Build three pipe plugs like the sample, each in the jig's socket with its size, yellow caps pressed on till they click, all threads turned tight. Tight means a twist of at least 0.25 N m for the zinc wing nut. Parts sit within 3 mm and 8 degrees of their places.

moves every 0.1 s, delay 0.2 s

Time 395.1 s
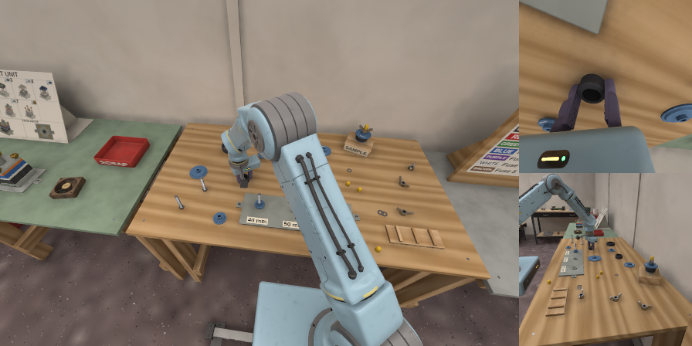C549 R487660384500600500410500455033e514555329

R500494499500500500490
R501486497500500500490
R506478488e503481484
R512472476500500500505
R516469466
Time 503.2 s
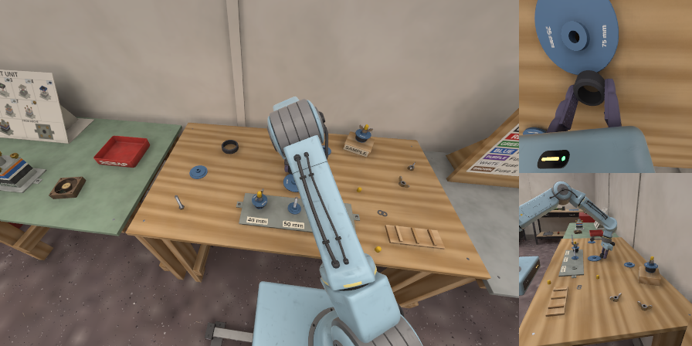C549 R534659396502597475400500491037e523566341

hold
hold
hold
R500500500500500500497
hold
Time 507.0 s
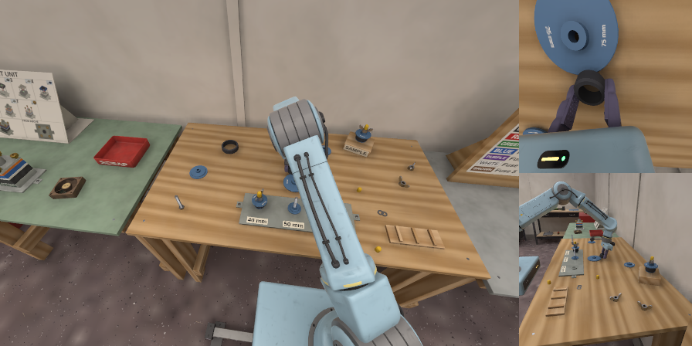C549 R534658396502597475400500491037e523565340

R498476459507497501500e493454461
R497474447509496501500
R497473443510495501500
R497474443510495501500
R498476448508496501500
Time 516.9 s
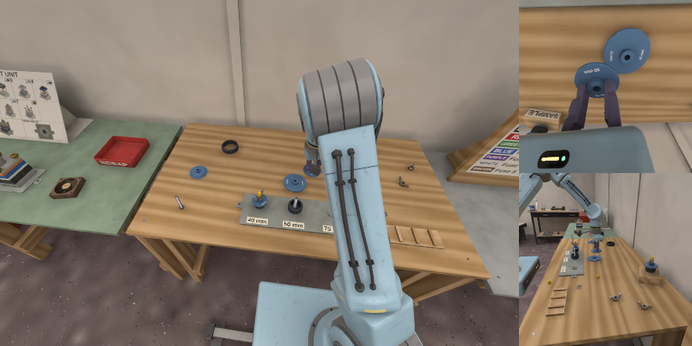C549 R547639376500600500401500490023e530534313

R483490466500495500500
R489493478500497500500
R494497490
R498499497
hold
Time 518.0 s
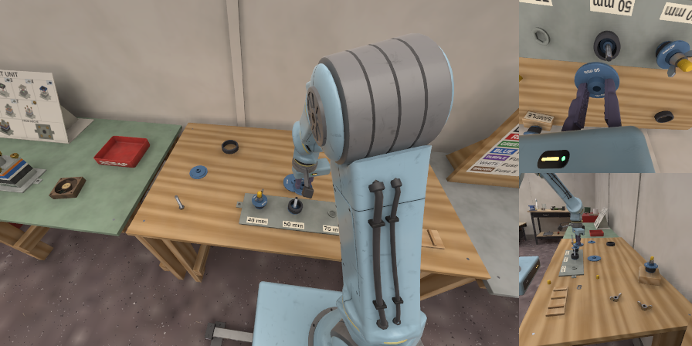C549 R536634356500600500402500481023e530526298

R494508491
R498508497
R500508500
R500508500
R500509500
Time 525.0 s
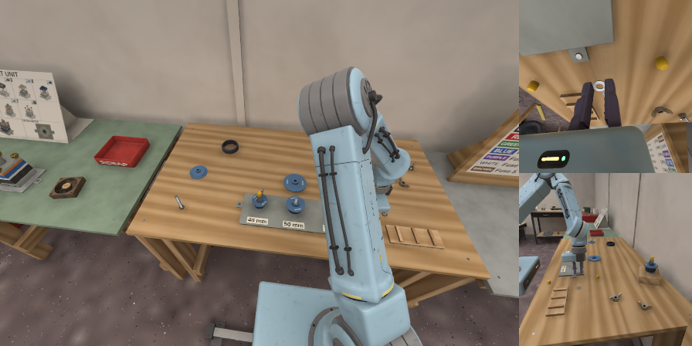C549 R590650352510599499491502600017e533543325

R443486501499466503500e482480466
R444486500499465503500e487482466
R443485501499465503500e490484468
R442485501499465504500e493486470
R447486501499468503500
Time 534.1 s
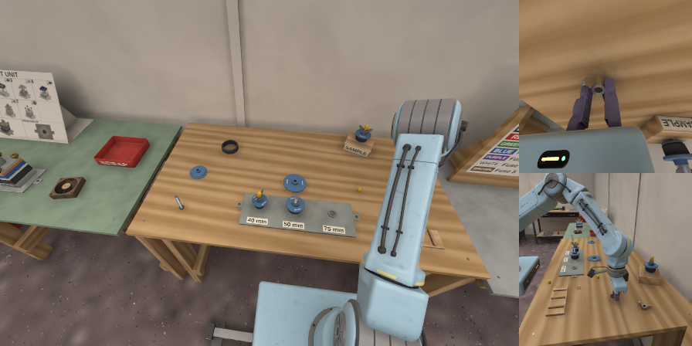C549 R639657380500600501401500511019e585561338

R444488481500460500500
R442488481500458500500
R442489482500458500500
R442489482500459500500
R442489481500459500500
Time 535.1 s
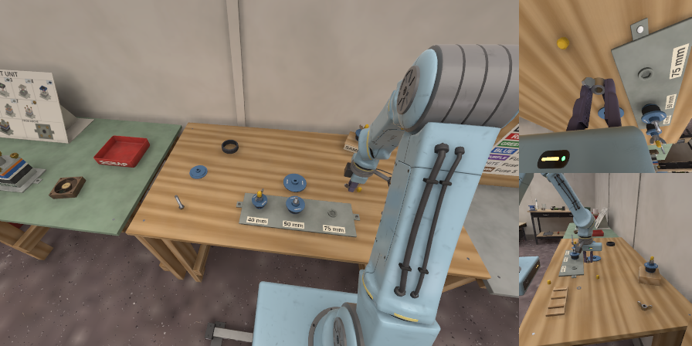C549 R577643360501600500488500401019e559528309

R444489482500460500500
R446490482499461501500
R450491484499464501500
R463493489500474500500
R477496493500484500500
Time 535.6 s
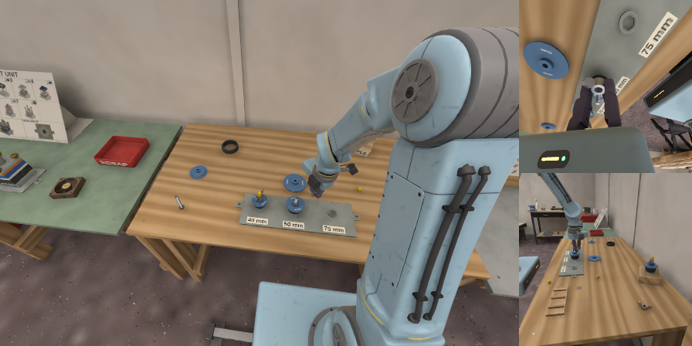C549 R549638351500600500554500416019e552523300

R489498497500493501500
hold
R500500500500500500500
hold
hold
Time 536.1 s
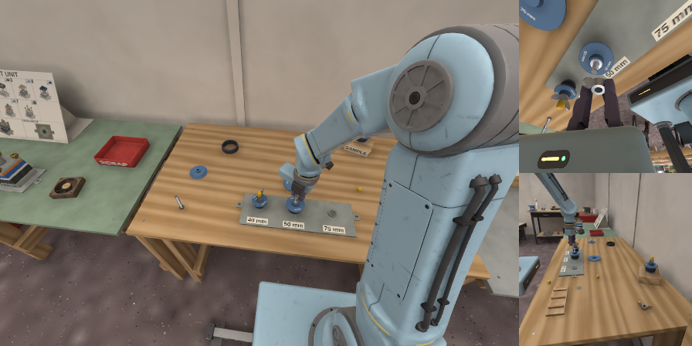C549 R537636348500600500576500434019e550522297

R501505505
R502509509
R501510508
R500508502
R500508500
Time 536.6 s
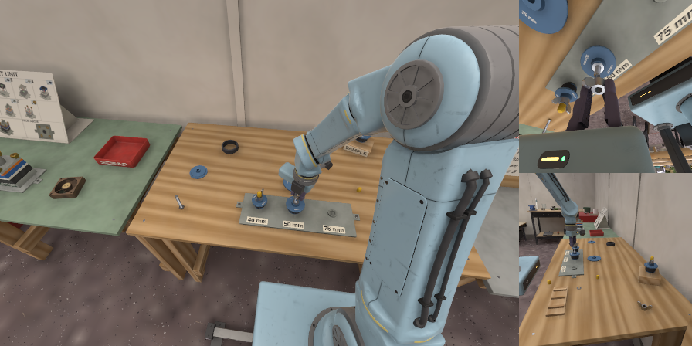C549 R537638350500600500576500435019e550523300

R500509500
R500509500
R500508500
R500505500
R500504500
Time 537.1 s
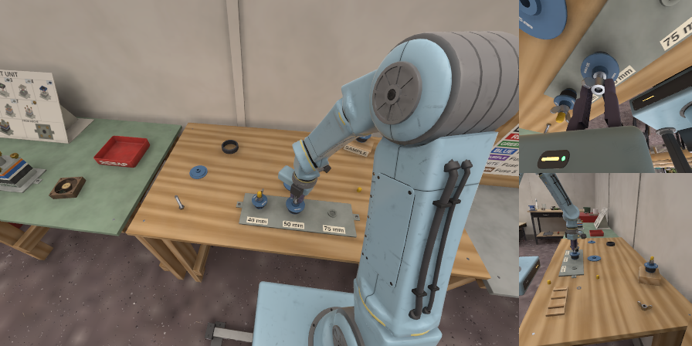C549 R537643350500600500576500435019e549526305

hold
hold
R500500499500511500500
R499500499500523500500
R498500498500535500500
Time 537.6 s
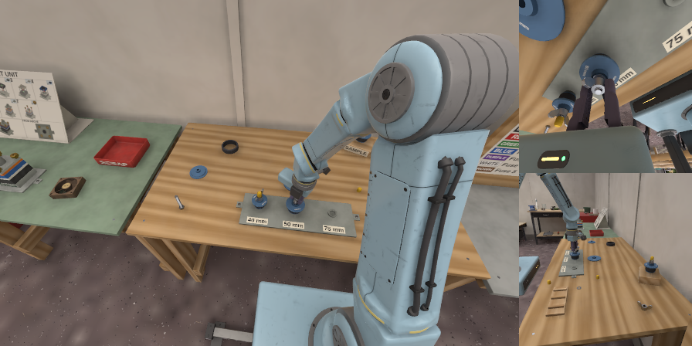C549 R537645350500600500576500435019e549526305

R497500498500545499500e482500496
R496500499500549499500
R496500499500550499500
R496501500500550499500
R496501501500550499500
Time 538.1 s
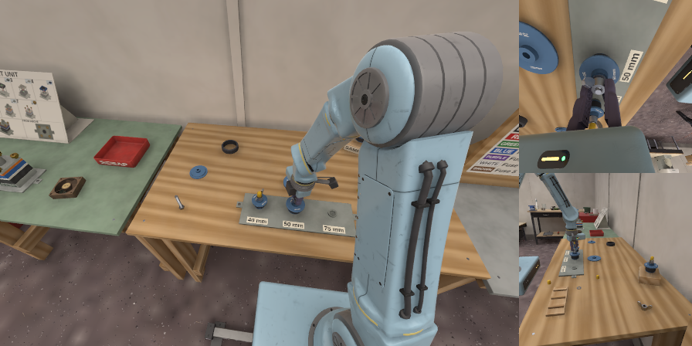C549 R536645350500600500517500401019e542526304

R497501502499550500500
R497501503500551500500e481504499
R498501503500550499500
R498501503500549499500
R499501504500550499500
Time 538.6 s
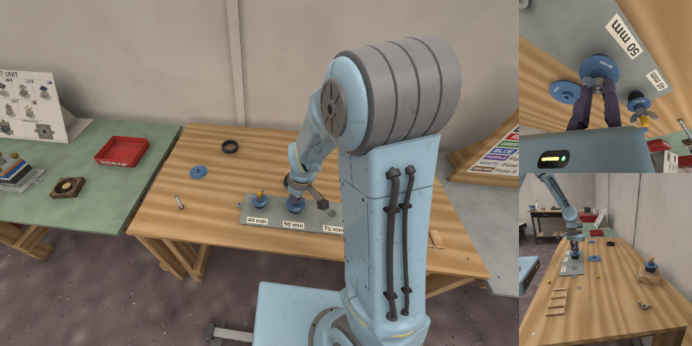C549 R534645350500600500423500436019e531527302

R500501504499550499500e478507500
R500501505499551499500e477508500
R501501504500549499500e479509501
R502501503500540500500e483507501
R502501503500528500500
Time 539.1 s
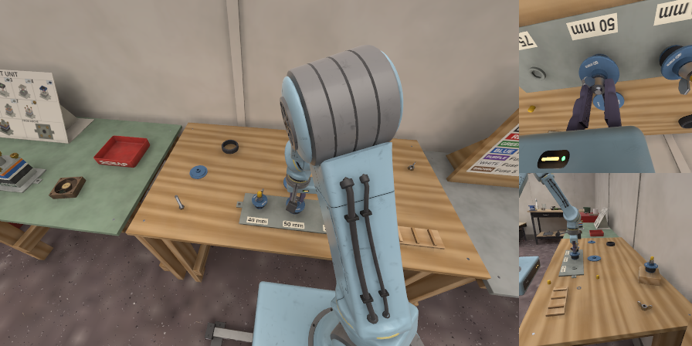C549 R533644352500600500401500516019e523530302

R501501502500515499500
hold
hold
R501501500500499500513
hold
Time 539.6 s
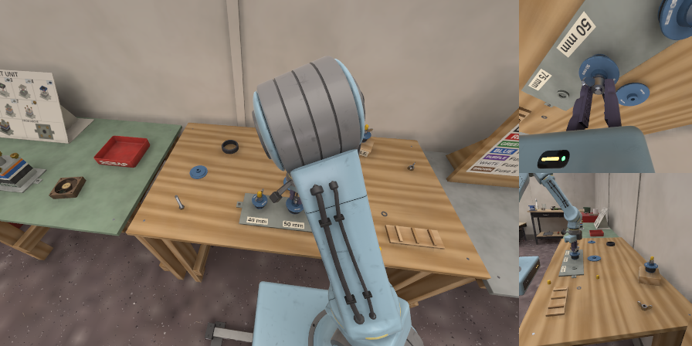C549 R533644353500600500418500558019e517532302

hold
hold
hold
R500501500
R500500500500500500500
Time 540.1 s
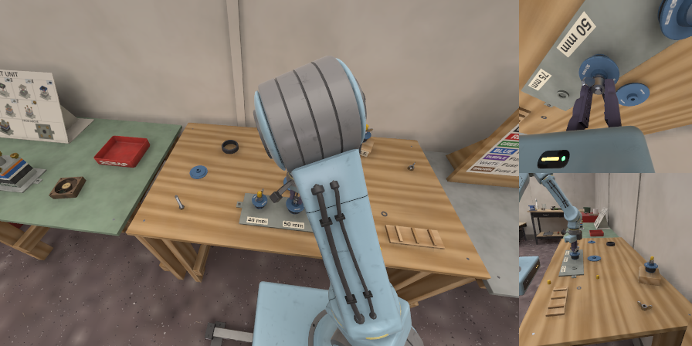C549 R534645353500600500418500557025e517532302

hold
R499499500500496500500
R496491499500476500500
R494483497500455501500
R496484495500446501500
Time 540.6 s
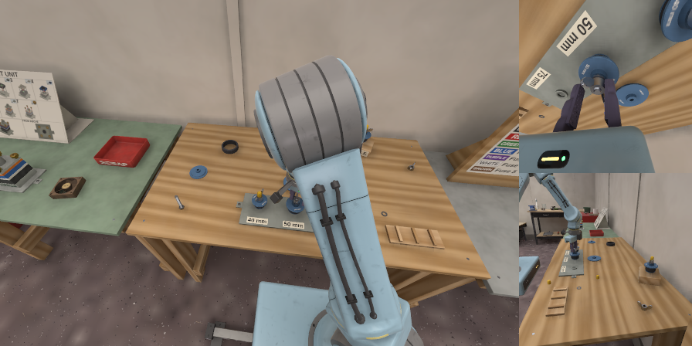C549 R533643353500600500410500544032e519531301

R499489494501445500500
R501495493501447500500
R502498493500448500500e516495497
R504500494500449500500e514496499
R505500495500450501500e515496500
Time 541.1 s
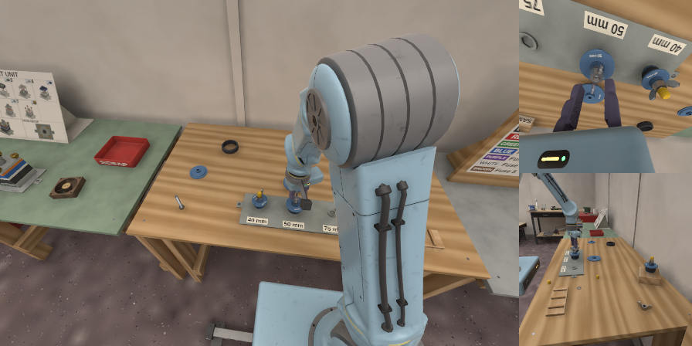C549 R532638350500600500415500447032e531525297

R506500496500450501500
R506500498500449500500
R506499498500449500500
R507499499500449501500
R507500501500450501500
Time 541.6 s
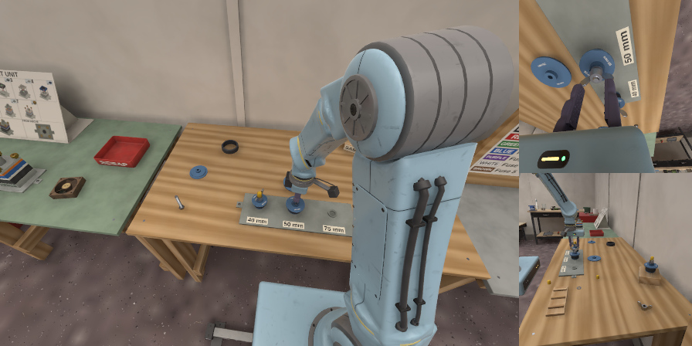C549 R535638348500600500485500401032e538524297

R506502502500453501500
R504508502500470500500
R502513501
R500510500
hold
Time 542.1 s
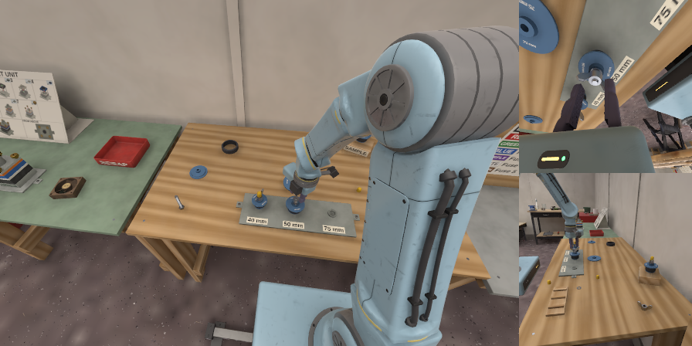C549 R538641349501600499556499417032e545524301

hold
hold
R497500499500523500500
R494500498500546500500e483500496
R492500498500555500500
R492500500500555499500
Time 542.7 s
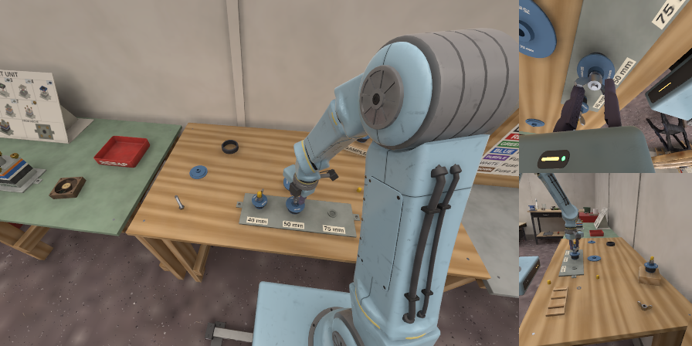C549 R537642348500600500544500410032e544525301

R493500502500556499500
R493501503500555499500
R494501504500556500500e478505499
R495501506500555500500
R496500507499556499500
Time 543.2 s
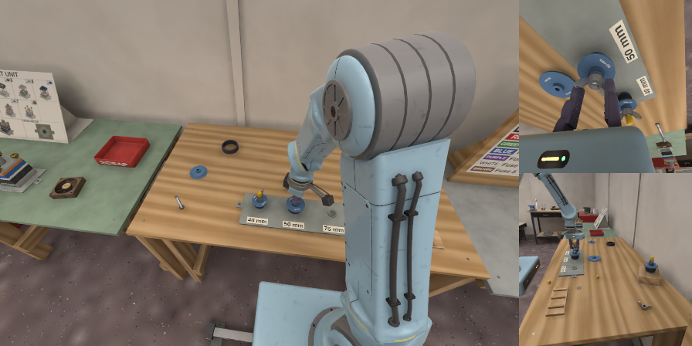C549 R533642349500600500444500417032e534526300

R498500507499556499500
R499501508500556500500
R501501508500555500500e476510501
R503501507500555499500
R503501507500555499500
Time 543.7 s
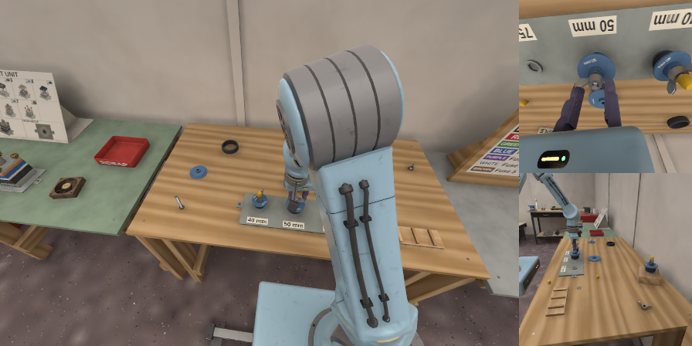C549 R532642353500600500402500518032e519530300

R505501506500556500500
R505500504500548500500
R501496501500508500500e495501498
R497493497500467500500e514490495
R496491495500447501500e526483492
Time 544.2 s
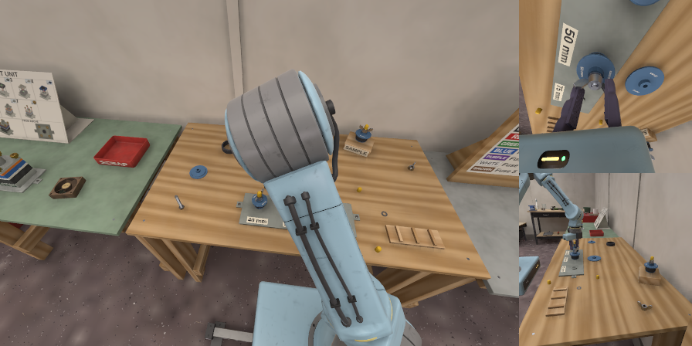C549 R534642355500600500453500588032e509535300

R496491493500443500500
R497494493500444500500
R498498493500444500500
R500500493500446500500
R501500492500444501500
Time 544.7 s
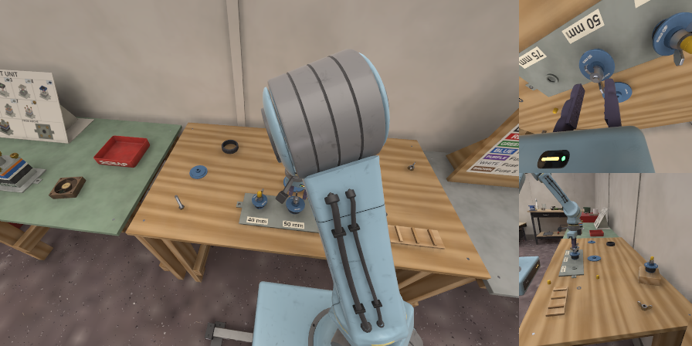C549 R532638353500600500402500521032e521528297

R503500493500444501500e519494499
R505500494501445501500e517495499
R505500495501444500500
R507499496500445500500
R507500498500445500500
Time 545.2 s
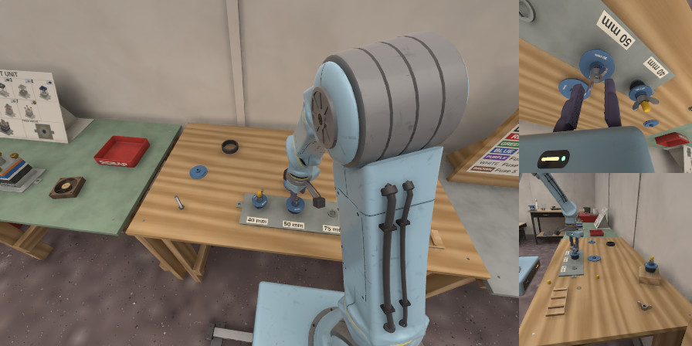C549 R533638349500600500433500426032e532525297

R508500499500445501500
R508499501500444501500
R507501502500449501500
R504508502500468500500
R501513501500489500500
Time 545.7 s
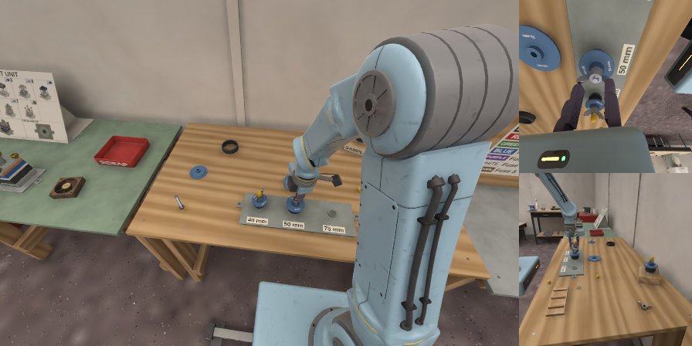C549 R537638348500600500531500405032e542523298

R499510500
hold
hold
hold
R498500499500524500500e489500497
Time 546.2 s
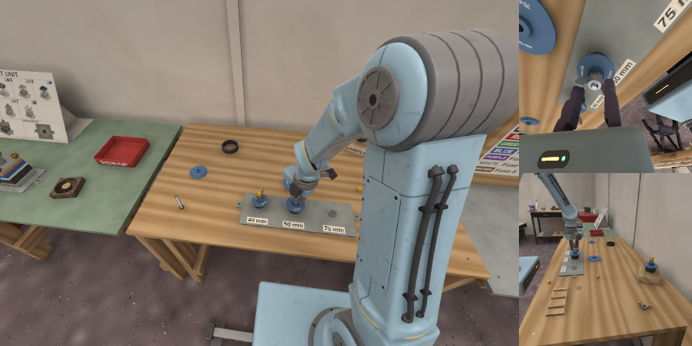C549 R538642349500600500556500417032e544525302

R494500498500547500500
R492500498500554499500
R493500500500556499500
R493500502500555500500
R493500503500556500500e478504498
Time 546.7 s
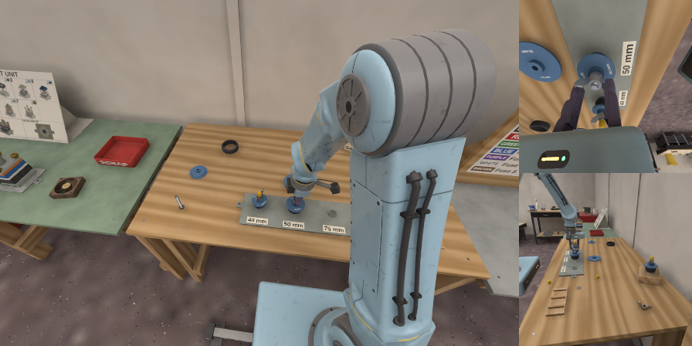C549 R535642348500600500484500401032e536525300

R494500504500556499500
R494501505499556499500
R496501507499555500500
R498501508500556500500
R499501508500556499500e474510500
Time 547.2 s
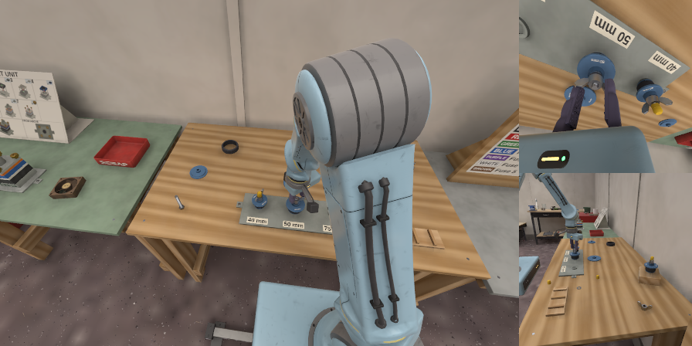C549 R532642351500600500406500466032e525528299

R501501507499556499500e472512501
R502501507500555500500e473513502
R504500507500556500500
R505500506499555500500
R505500505500547500500
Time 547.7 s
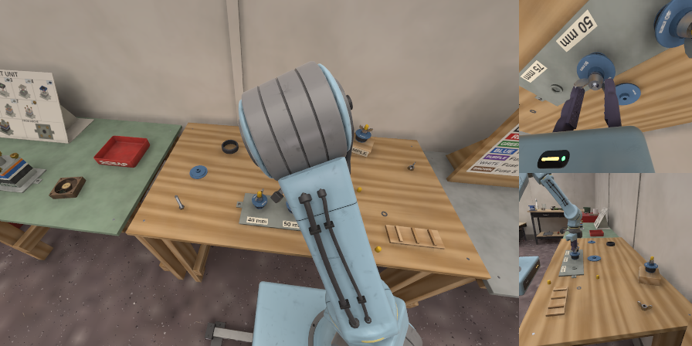C549 R532642354500600500417500556032e514533300

R501497501500510500500
R497493497500466500500
R496491495500447500500e525482491
R495491493500443500500e525483491
R496495493500443500500e525486493
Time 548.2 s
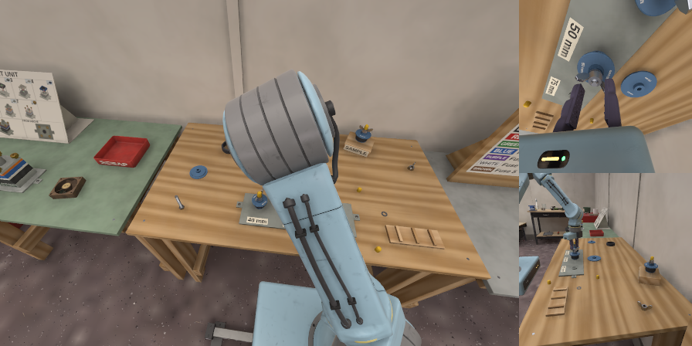C549 R533640354500600500421500561032e513533299

R499498493501444501500e525488496
R501500492500445501500
R502499492500445500500
R503499494501445500500
R504500494500445501500
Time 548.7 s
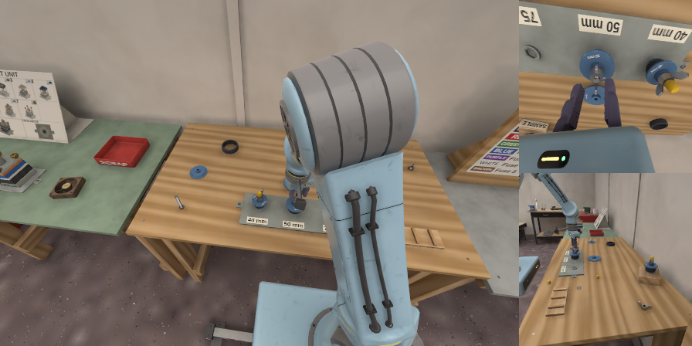C549 R532638350500600500408500460032e526526297

R506500495500444501500
R507500496500444500500e517496500
R507500498501444500500e515497500
R507500500500445501500e516498502
R508499501500444501500e517498503
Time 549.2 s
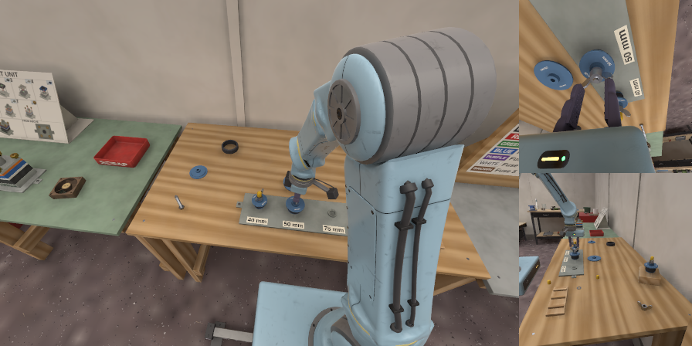C549 R535638348501600500479500402032e535524297

R507501502500448501500
R504508501500468500500
R502513501
R499510500
hold
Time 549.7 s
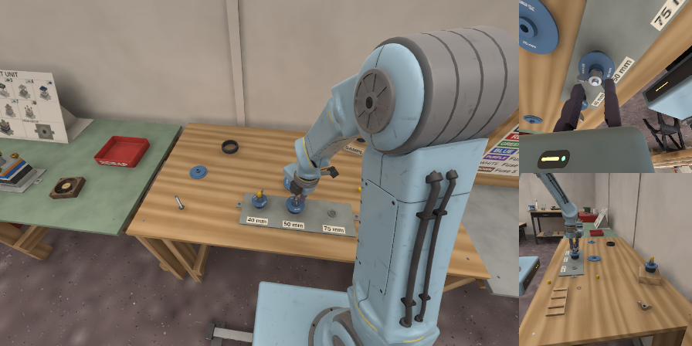C549 R538641349500600500556499417032e542525301

hold
hold
R498500499500523500500
R494500498500546500500
R492500498500555500500
R493500499500556499500e478502496
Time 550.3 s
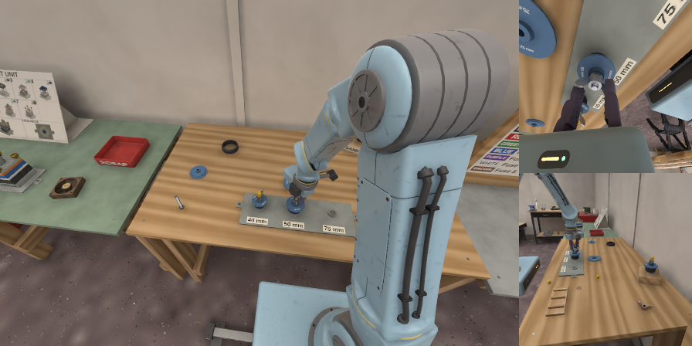C549 R537642349500600500544500410032e541525301

R493500501500556499500e476504496
R493500503500555500500e478505498
R494500505500556500500
R495501506499557499500
R496501507499556499500
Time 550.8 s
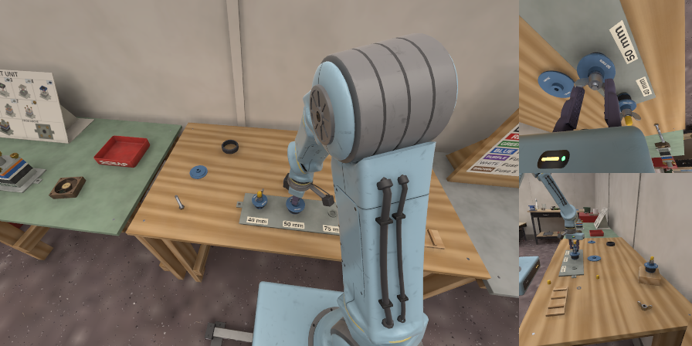C549 R534642349500600500445500416032e530526299

R497501507500555500500
R499501507500556500500e474511500
R501501507499555499500e472513501
R502501508499555499500e473514502
R504500507500555500500e474515503
